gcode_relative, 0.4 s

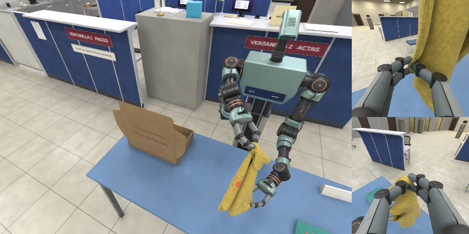R 709 -9 610, 72 59 -35, 65 -75 7, 0, tips 0 -7 146, 12 3 147, -12 1 146. L 713 88 232, 88 -43 -19, -45 -89 -6, 0, tips 0 8 146, 12 -4 148, -12 -1 146. Base. Camera 1195 -53 1122, -66 -35 -67, -45 89 -2

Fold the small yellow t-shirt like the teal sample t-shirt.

T1 G91 G1 X-7.5 Y-17.8 Z-2.6 A-5.5 B-2.3 C2.5 S0.1
T2 G91 G1 X-8.2 Y29.1 Z24.1 A6.8 B-0.8 C-3.4 S0.0
